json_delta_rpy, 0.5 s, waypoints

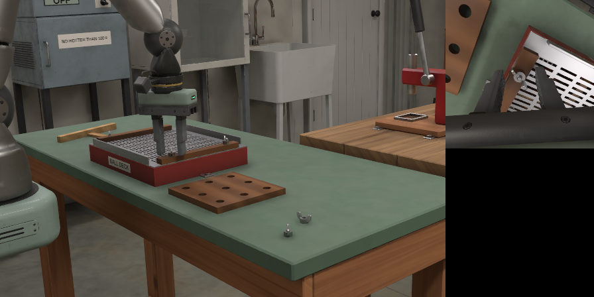R 384 -75 69, 0 0 -100, -52 86 0, 36. Base. Camera -276 -1129 369, 58 78 -24, 79 -61 -5

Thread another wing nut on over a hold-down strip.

{"arm": {"position": {"x": 1.7, "y": -32.8, "z": 26.5}, "rotation": {"roll": 0.2, "pitch": 0.1, "yaw": 4.0}, "grip": 0.28}}
